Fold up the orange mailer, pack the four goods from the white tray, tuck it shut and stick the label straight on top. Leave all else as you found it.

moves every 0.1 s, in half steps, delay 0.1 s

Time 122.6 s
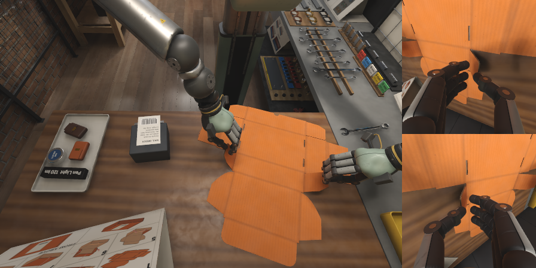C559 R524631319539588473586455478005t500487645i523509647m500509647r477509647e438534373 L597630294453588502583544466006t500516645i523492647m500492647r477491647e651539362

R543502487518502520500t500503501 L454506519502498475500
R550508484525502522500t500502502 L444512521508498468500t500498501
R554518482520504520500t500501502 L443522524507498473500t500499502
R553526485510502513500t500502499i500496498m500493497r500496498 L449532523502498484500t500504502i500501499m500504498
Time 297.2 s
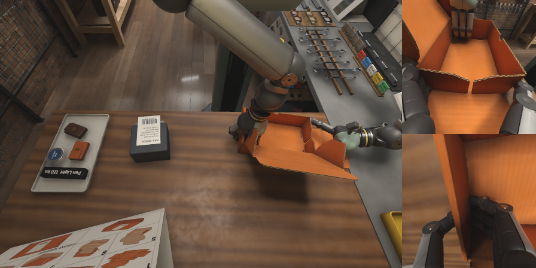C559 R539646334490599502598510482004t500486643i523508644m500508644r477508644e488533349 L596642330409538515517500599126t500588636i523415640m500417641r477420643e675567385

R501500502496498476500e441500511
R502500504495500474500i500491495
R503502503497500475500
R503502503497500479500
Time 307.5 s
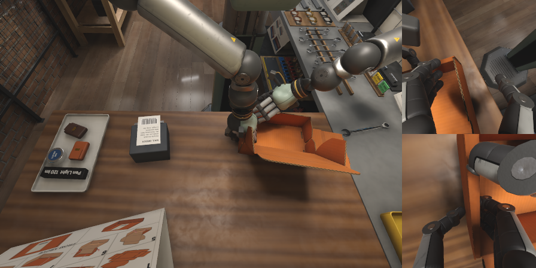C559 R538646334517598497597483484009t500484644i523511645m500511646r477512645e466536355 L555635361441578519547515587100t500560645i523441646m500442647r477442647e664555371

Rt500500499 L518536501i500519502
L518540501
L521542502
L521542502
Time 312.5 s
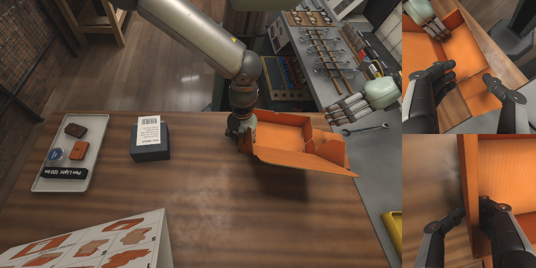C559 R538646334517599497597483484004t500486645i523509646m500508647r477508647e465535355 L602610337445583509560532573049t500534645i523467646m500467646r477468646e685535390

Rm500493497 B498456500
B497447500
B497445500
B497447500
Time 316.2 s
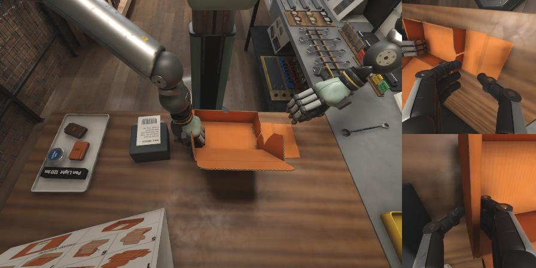C559 R495643329516599500599484502009t500484645i523511647m500511647r477510647e425533356 L580618338449586489586551506030t500525645i523477646m500477646r477477646e657537406

R502442504500500511500t500489500i500511500m500511500r500512500e524456496 L502502499492508497500
R503434503499500507500t500492500m500510500 L503502501492508497500e501494497
R504434505t500496500 L503502501493508499500
R517442519494500496500t500500499r500503500 L500500500496506500500
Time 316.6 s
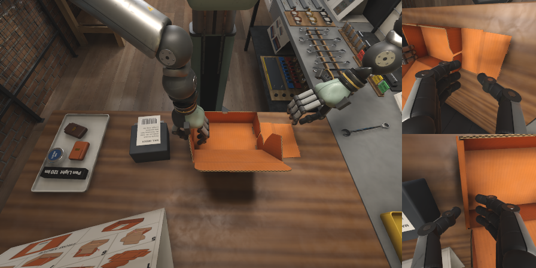C559 R496630329511599499599489502028t500475645i523521647m500521647r477521647e428524356 L581619337450586487587550497031t500525645i523477646m500477646r477477646e657537406

R533452534487500491500t500501500
R557472540482498484500
R576498538481496478500
R573534531486498478500e511542486
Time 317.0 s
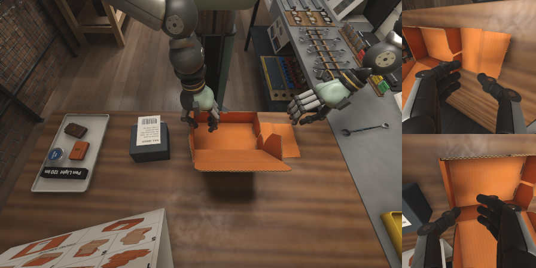C559 R506622335520597489598481505030t500475645i523523647m500523647r477523647e425520358 L581619337450586487587550495031t500525645i523477646m500477646r477477646e657537406

R557564520492498482500e517554484
R531576510495498489500e516556486
R511574504498498495500
R499558503498500496500
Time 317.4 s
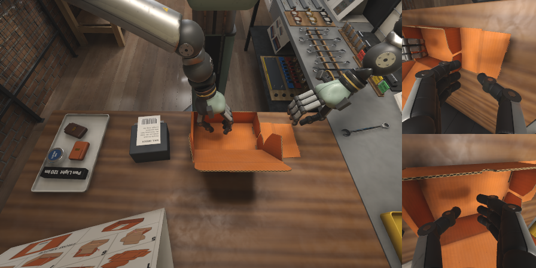C559 R516634338530594484596471507029t500475645i523523647m500523647r477523647e429530355 L581619337450586487586550495031t500525645i523477646m500477646r477477646e657537406

R497548503
R497536503
R498526501
R498512501
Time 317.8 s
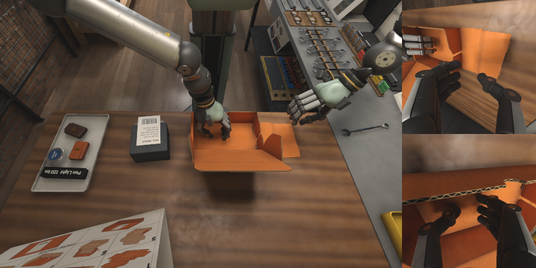C559 R517645339531594484595470507028t500477645i523523647m500523647r477523647e430538354 L581619337450586487587550495031t500525645i523477646m500477646r477477646e657537406

hold
Rt500497501
Rt500496501
R501510502t500495502
R501514502
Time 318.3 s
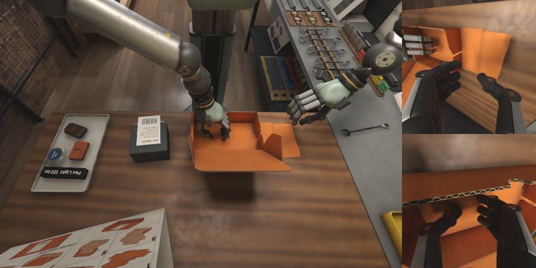C559 R516645339530594483595471507027t500478644i523523647m500523647r477523647e430539354 L581619337450586487587550495031t500525645i523477646m500477646r477477646e657537406

R501518502t500494503
Rt500493503
Rt500492503
R503518503t500491504
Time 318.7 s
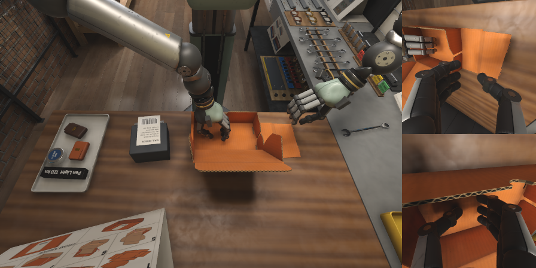C559 R516646338530594483595471507026t500479643i523523647m500523647r477523647e430539354 L580619337450586487587550495031t500525645i523477646m500477646r477477646e657537406

Rt500490504
Rt500489504 L500502500
Rt500489504 L510524498
Rt500488504 L520550495
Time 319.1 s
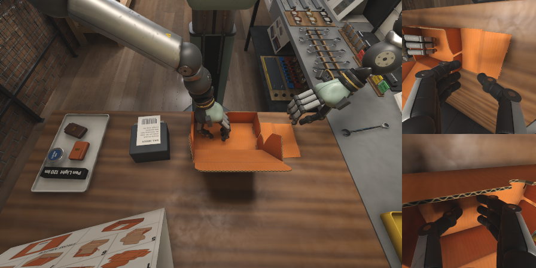C559 R516646338530594483595471507026t500479643i523523647m500523647r477523647e430539354 L581619337450586487587550495031t500525645i523477646m500477646r477477646e657537406

Rt500488505 L526570495500502500500i500501500
Rt500487505 L531580497
R501520502t500487505 L528572498e496520491
Rt500486504 L521556497e495514489
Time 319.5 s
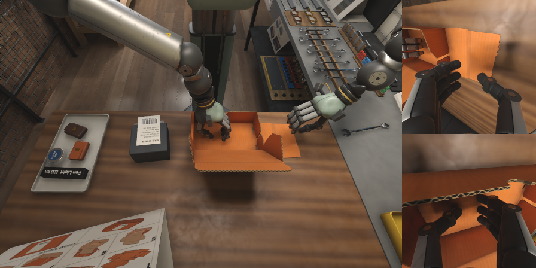C559 R516645339530594483595471507027t500478644i523523647m500523647r477523647e430539354 L585631336450586488587550494031t500525645i523477646m500477646r477477646e656542405

Rt500486504 L515542495
L512532497
Rt500485504 L502520499
L491508500
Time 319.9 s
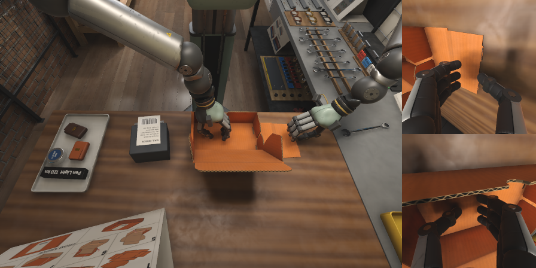C559 R516645339530594483595471507027t500478644i523523647m500523647r477523647e431539354 L590644336450586488587550494031t500525645i523477646m500477646r477477646e655545403

L485502500
Rt500484504 L478502501500502500500t500501501
L477500502
L477500502
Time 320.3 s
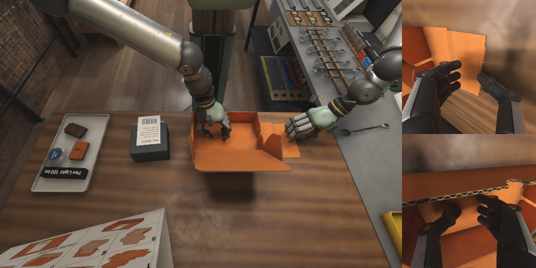C559 R516645339530594483595471507028t500477644i523523647m500523647r477523647e431539354 L588645335450586487587549493030t500524644i523477646m500477646r477477646e655545402

hold
L483506501
Lt500496500
Rt500486504 Lt500495500
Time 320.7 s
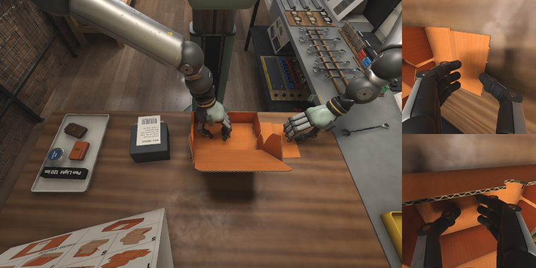C559 R517645339529594483596471507029t500476645i523523647m500523647r477523647e431539354 L587644336451586487587548494034t500528645i523477646m500477646r477477646e654545401

L486504502
L487498501t500494500
Rt500486504 L490492502t500493500
Rt500486504 L487484501t500491499
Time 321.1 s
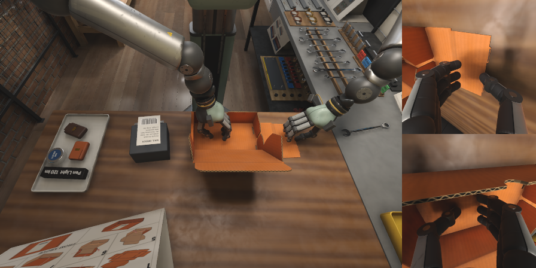C559 R517645339529594483596471507029t500476644i523523647m500523647r477523647e431539354 L587644336452587487588548494035t500529645i523477646m500477646r477477646e654545401

Rt500486504 L486478502
L483476501499500494500t500488498
L478478501500498485500t500487497
L474478501500498480500t500486497
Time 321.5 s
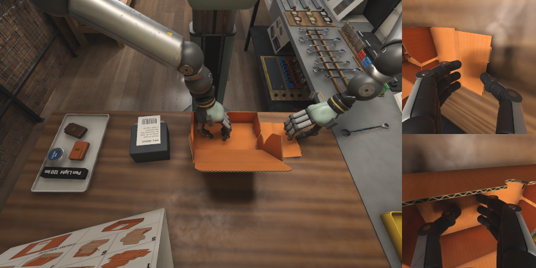C559 R517645339529594483596471507029t500476644i523523647m500523647r477523647e431539354 L586640336453588487588546494036t500530647i523477646m500477646r477477646e655544402

L471478500500498480500t500485496
Rt500487504 L471480500500498480500t500485496
L471482500500498480500t500484496e474478457
L471484500500498480500
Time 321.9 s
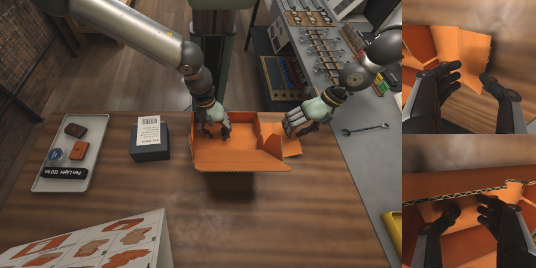C559 R517645339529594483596471507029t500476645i523523647m500523647r477523647e431539354 L584637336467593486594533496034t500529646i523477646m500477646r477477646e651540396

Rt500487503 L469486499500498480500t500485496
L467488500500498480500t500486496
L467492500500498480500
L469494499498498481500
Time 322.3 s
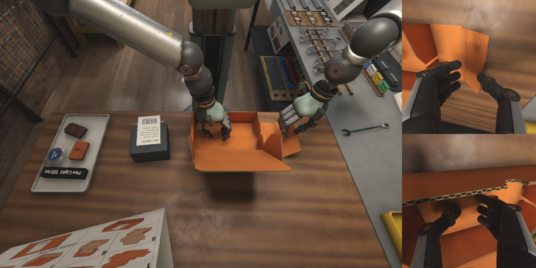C559 R517645339529594483596471507028t500476644i523523647m500523647r477523647e431539354 L580633335483598486599517498030t500524645i523477646m500477646r477477646e644536386

L476498500500498485500t500490497
Rt500487504 L503502501502500504500
L533506500502502523500t500494498
L549510502500504535500t500497499
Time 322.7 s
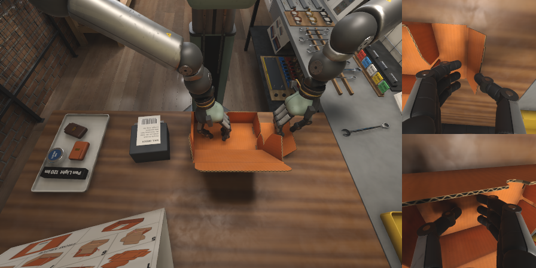C559 R516645338530594483595471507027t500478644i523523647m500523647r477523647e431539354 L576631335494599486600505499024t500518643i523477646m500477646r477477646e639534380

L550514504500506539500t500504501
Rt500485504 L543522503502506543500t500509502
L538530501502504543500t500509502
L530540499499504542500t500507502
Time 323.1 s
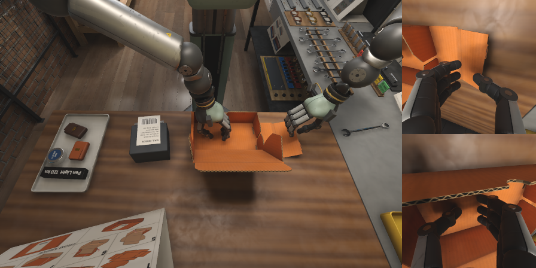C559 R516645339530594483595471507028t500477644i523523647m500523647r477523647e430539354 L586634336466593487594533495024t500518643i523477646m500477646r477477646e653540398

L524544500500506539500
L513528501500504524500
hold
Rt500486504 L497500499
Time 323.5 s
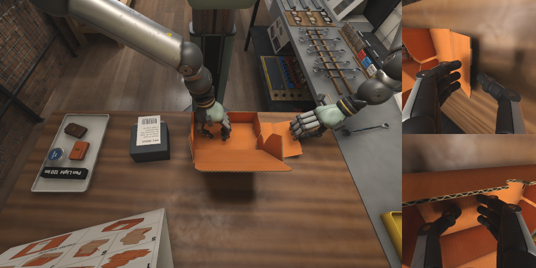C559 R517645339530594483595471507028t500477644i523523647m500523647r477523647e431539354 L592642336443581489582556492030t500524645i523477646m500477646r477477646e656546406

hold
hold
hold
L497500499
L497500497
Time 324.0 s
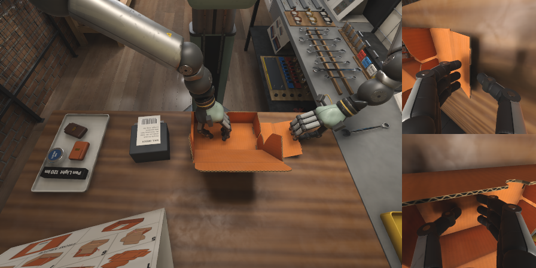C559 R517645339530594483595471507028t500477644i523523647m500523647r477523647e431539354 L592642336443581488582557492030t500524645i523477646m500477646r477477646e656546406

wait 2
L500500500
hold
L494504501501500502500
L486510502501500506500
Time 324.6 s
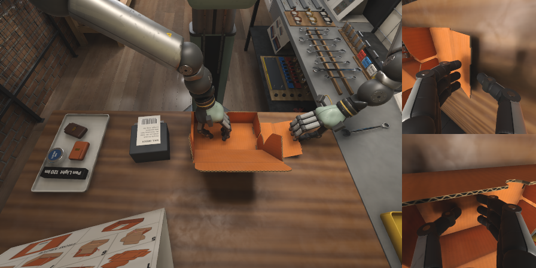C559 R517645339530594483595471507028t500477644i523523647m500523647r477523647e431539354 L591642335443581488582556492030t500524645i523477646m500477646r477477646e656546405

L479512503500502509500e496506491
L477506502500502509500e496502491
L478498501500502511500
L483494501500502515500
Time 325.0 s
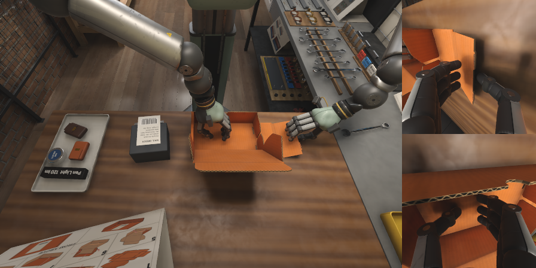C559 R517645339530594483595471507028t500477644i523523647m500523647r477523647e431539354 L588644336439578489579561491030t500524645i523477646m500477646r477477646e656547404

L490490498500502515500
L497486497500500511500
L498488496
L499494498
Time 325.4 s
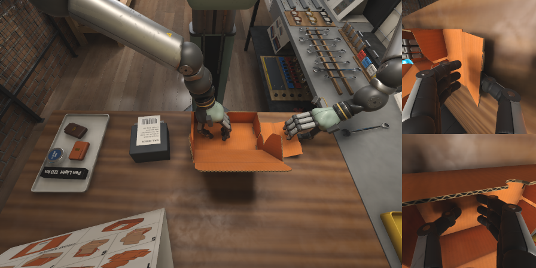C559 R517645339530594483595471507028t500477644i523523647m500523647r477523647e431539354 L585642336432572490573568490030t500525645i523477646m500477646r477477646e656548405

hold
hold
Rt500487505 Lt500496500i500503500m500503500r500503500
Lt500495500i500504500m500504500r500504500
Lt500495500i500504500m500504500r500504500
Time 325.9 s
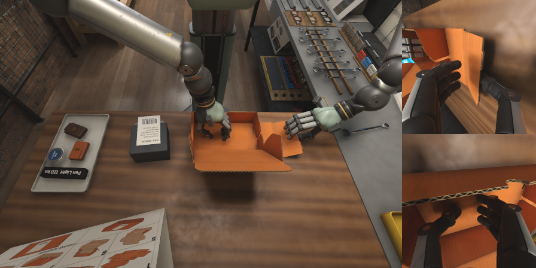C559 R517645339530594483595471507028t500477644i523523647m500523647r477523647e431539354 L585641335431571490572569491030t500524645i523478646m500477646r477478646e656548405

Lt500499500i500504500m500504500r500504500
Rt500486504 Lt500501500i500504500m500504500r500504500
Li500504500m500504500r500504500
Li500504500m500504500r500504500
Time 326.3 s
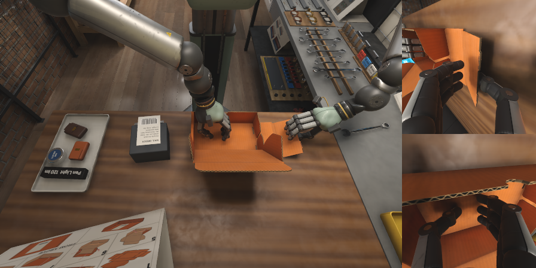C559 R516645339530594483596471507028t500477645i523523647m500523647r477523647e431539354 L586641335431571490572569491022t500521645i523483646m500482646r477483646e656548405

Rt500486503 Li500504500m500504500r500504500
Li500504500m500504500r500504500
Li500504500m500504500r500504500
Rt500486503 Li500504500m500504500r500504500
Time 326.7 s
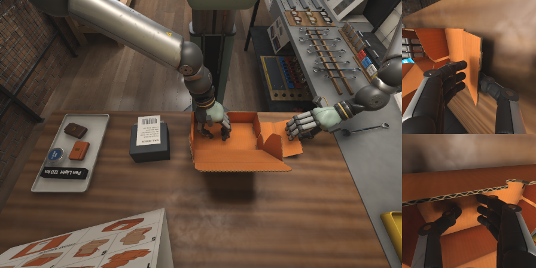C559 R516645339530594483595471507028t500477644i523523647m500523647r477523647e431539354 L586641335431571490572569491018t500522645i523488646m500487646r477488646e656548405

Li500504500m500504500r500505500
Li500504500m500504500r500505500
Li500505500m500505500r500505500
Lm500505500
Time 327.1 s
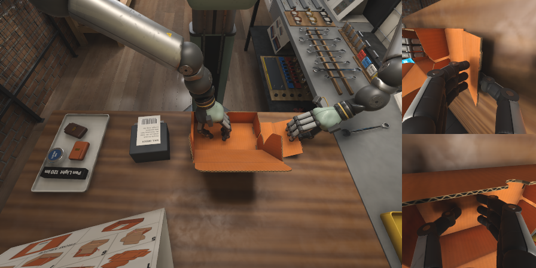C559 R517645339530594483595471507028t500477644i523523647m500523647r477523647e431539354 L586641335431571490572569491013t500522645i523492646m500491646r477493647e656548405

Lt500496499i500501500m500501500r500501500
Lt500489497i500503498m500503498r500504498
Lt500482493i500507496m500506496r500507496
Lt500480491i500509495m500509495r500510495
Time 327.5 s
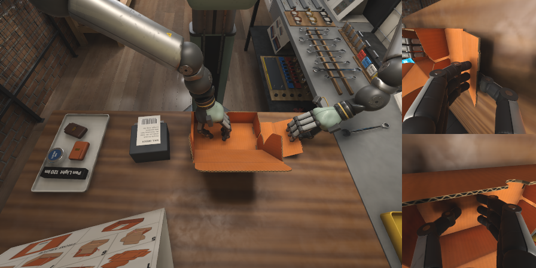C559 R517645339530594483595471507028t500477644i523523647m500523647r477523647e431539354 L586641335431571490572569491007t500519644i523495646m500495646r477496646e656548405

Lt500484493i500510495m500507497r500507497
L496492500499500498500i500512495
L489478500499500492500
L483464501499498483500i500512495m500507498r500506498
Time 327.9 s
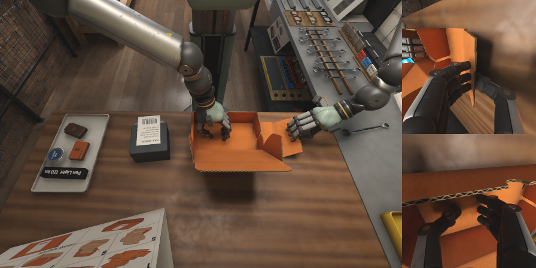C559 R517645339530594483595471507028t500477644i523523647m500523647r477523647e431539354 L585640335432572490573568491000t500514643i523495646m500498644r477500644e656548405

L476454500499498474500m500507497r500506497
L467450500500496467500
L456446500499496463500
L450448501499496463500
